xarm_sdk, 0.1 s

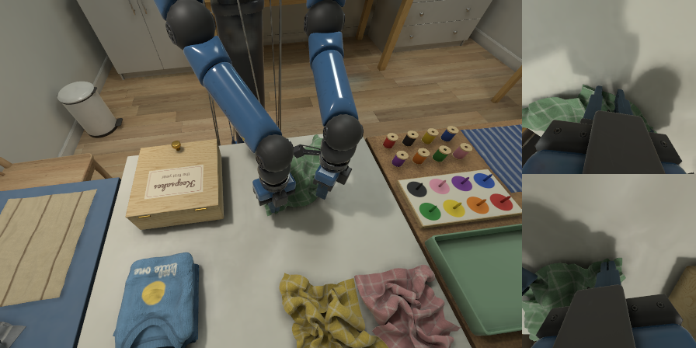R 513 26 13, 0 -1 -100, 25 -97 1, 2. L 486 175 22, 0 0 -100, 77 -64 0, 26. Base. Camera 826 -25 609, -58 4 -81, 12 99 -4
right.set_servo_cartesian([512.6, 26.3, 13.3, 179.7, 0.0, 14.5])
right.set_gripper_position(15)
left.set_servo_cartesian([486.1, 174.9, 22.2, -179.9, -0.1, 50.4])
left.set_gripper_position(232)
base.move(0.0, 0.0, 0.0)

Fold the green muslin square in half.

right.set_servo_cartesian([512.3, 25.9, 12.0, 179.6, 0.1, 14.6])
right.set_gripper_position(0)
left.set_servo_cartesian([486.3, 174.9, 14.9, -179.9, -0.1, 50.3])
base.move(0.0, 0.2, 0.0)
